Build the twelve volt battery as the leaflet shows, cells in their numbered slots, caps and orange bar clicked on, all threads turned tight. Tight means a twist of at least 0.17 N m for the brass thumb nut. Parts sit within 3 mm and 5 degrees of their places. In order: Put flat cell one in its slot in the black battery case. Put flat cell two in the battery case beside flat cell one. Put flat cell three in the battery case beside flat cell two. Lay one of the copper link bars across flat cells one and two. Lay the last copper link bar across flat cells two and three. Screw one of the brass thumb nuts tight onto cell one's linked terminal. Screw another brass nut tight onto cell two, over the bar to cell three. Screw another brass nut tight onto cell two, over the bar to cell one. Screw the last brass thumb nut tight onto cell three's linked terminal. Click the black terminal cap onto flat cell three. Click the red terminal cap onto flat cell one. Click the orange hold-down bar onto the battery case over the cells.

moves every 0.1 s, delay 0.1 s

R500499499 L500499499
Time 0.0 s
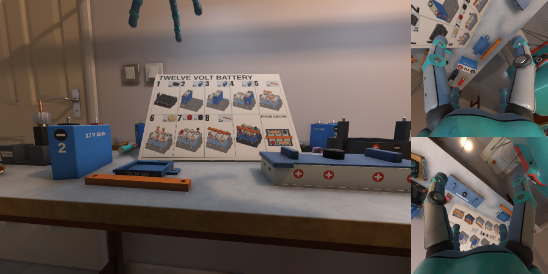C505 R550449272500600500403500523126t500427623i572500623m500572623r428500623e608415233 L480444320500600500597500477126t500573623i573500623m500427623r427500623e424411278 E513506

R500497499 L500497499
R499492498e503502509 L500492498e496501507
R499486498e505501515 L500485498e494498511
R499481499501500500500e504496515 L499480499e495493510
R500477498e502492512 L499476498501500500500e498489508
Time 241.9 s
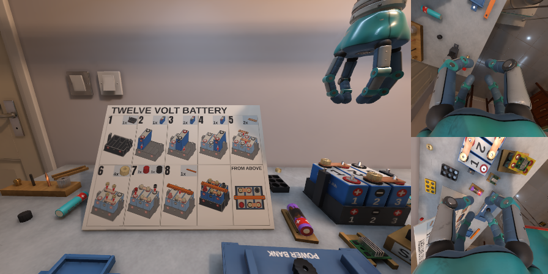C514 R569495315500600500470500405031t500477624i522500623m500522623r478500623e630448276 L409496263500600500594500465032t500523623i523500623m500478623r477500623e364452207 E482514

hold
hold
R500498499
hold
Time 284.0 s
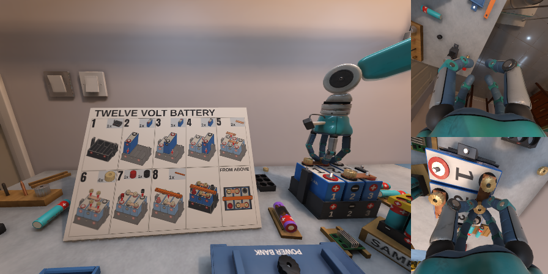C514 R587538338500600500548500588015t500486622i515500622m500514622r486500622e629459285 L407497259500600500595500469032t500523623i523500623m500478623r477500623e364452201 E480514

hold
hold
hold
hold
R500498499500504500500
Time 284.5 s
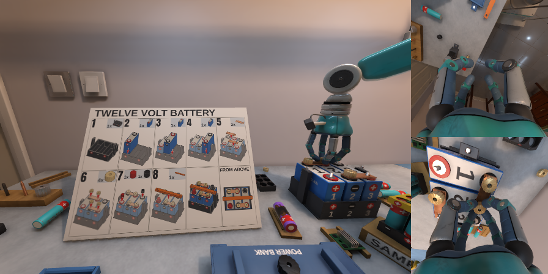C514 R587538338500600500545500589015t500486622i515500622m500514622r486500622e629459285 L407497259500600500595500469032t500523623i523500623m500478623r477500623e364452201 E480514

R500498499500508500500
R500498499500509500500
R500498499500508500500
R500498499500505500500
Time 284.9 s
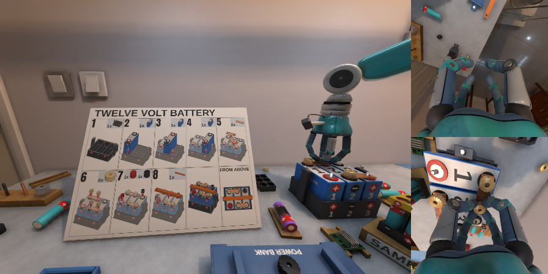C514 R587538338500600500552500585015t500486622i515500622m500515622r486500622e629459285 L407497259500600500595500469032t500523623i523500623m500478623r477500623e364452201 E480514

R500498499500503500500
hold
hold
hold
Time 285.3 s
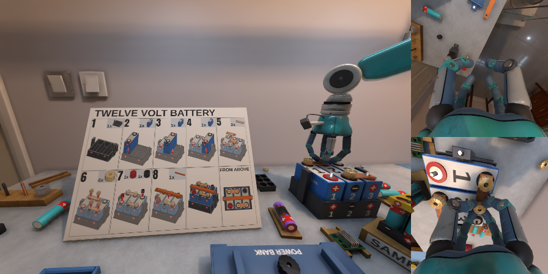C514 R587538338500600500555500583015t500486622i515500622m500515622r486500622e629459285 L407497259500600500595500469032t500523623i523500623m500478623r477500623e364452201 E480514

hold
hold
R500497499
hold
hold
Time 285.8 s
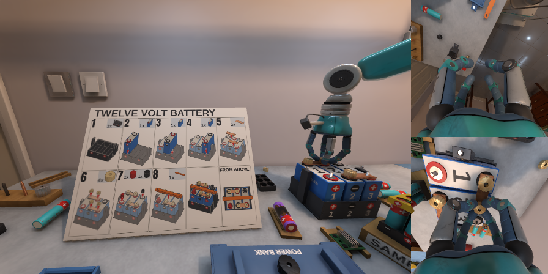C514 R587538338500600500555500583015t500486622i515500622m500515622r486500622e629459285 L407497259500600500595500469032t500523623i523500623m500478623r477500623e364452201 E480514

Rt500511494i483500491m500483491r517500491
Rt500499500i499500500m500499500r501500500
Rt500499500i501500500m500501500r499500500
Rt500498500i502500500m500502500r498500500
Rt500497499i503500499m500503499r497500499
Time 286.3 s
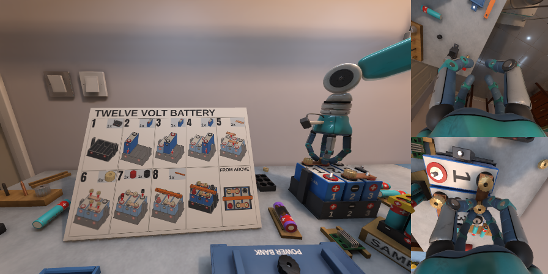C514 R587538338500600500556500583019t500484622i516500623m500516623r484500623e629459285 L407497259500600500595500469032t500523623i523500623m500478623r477500623e364452201 E480514

Rt500495500i505500500m500504500r495500500
Rm500505500r495500500
Rt500497501
R500495500t500498501
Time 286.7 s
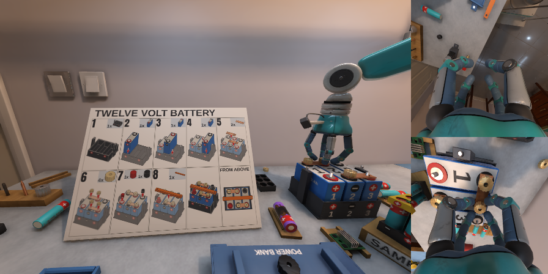C514 R587538338500600500556500583029t500479622i521500623m500521623r479500623e629459285 L407497259500600500595500469032t500523623i523500623m500478623r477500623e364452201 E480514

R500487500i501500500
R497479505501497500500r499500500
R493473512502492500500
R487477522502482500500
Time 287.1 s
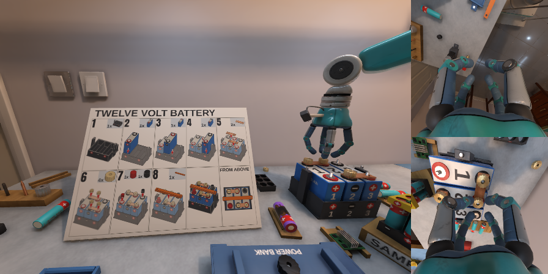C514 R586532340500600501554499584032t500478623i522500623m500523623r478500623e629458284 L407497259500600500595500469032t500523623i523500623m500478623r477500623e364452201 E480514

R481488533502469499500
R477500539502460499500
R476510539502457499500e470512532
R477520535502457498500e469513529
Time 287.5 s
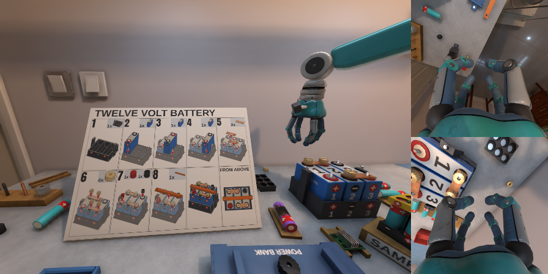C514 R578528354500600503510497599032t500478623i522500623m500523623r477500623e622459293 L407497259500600500595500469032t500523623i523500623m500478623r477500623e364452201 E480514

R478528531503456498500
R479533528503457498500
R482532526503461498500
R485526521502468498500
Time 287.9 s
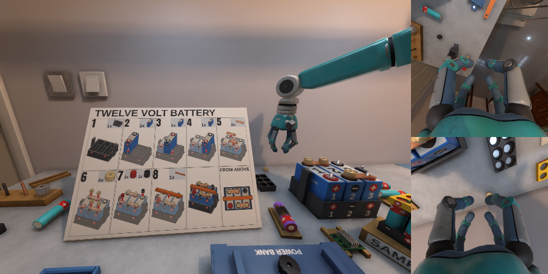C514 R568541368500600506449494586032t500478623i522500623m500523623r477500623e609467304 L407497259500600500595500469032t500523623i523500623m500478623r477500623e364452201 E480514

R490518514502478498500
R495510507501488499500
R498503503501495500500
R500499500
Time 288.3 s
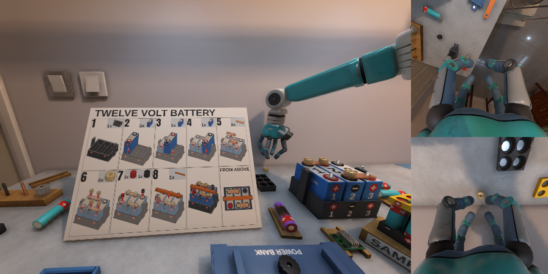C514 R565548373500600508428495569032t500478623i522500623m500523623r477500623e601474309 L407497259500600500595500469032t500523623i523500623m500478623r477500623e364452201 E480514

hold
hold
R500505500
R499513501
